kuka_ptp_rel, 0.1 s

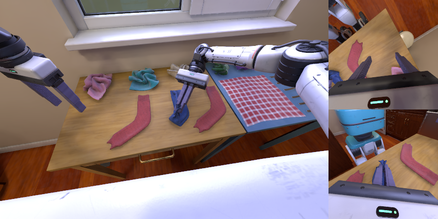R joints 86 28 -110 59 -29 97 -109, 407 -109 880, -69 51 -52, 66 74 -15, 7. L joints 100 60 -87 110 99 -99 28, 421 282 967, 0 0 -100, 39 92 0, 90. Torso joints 319. Base. Head -8 55. Camera 141 -10 1277, 57 -8 -82, -14 -99 0

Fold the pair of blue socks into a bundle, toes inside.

R: PTP_REL {A1 1.41, A2 -1.07, A3 -4.27, A4 -0.27, A5 2.99, A6 -1.03, A7 -2.10}
R: GRIP(5.5)
L: PTP_REL {A1 -0.48, A2 0.29, A3 -0.23, A4 0.33, A5 -0.44, A6 0.58, A7 -0.05}
SET_torso({t1 4.7})
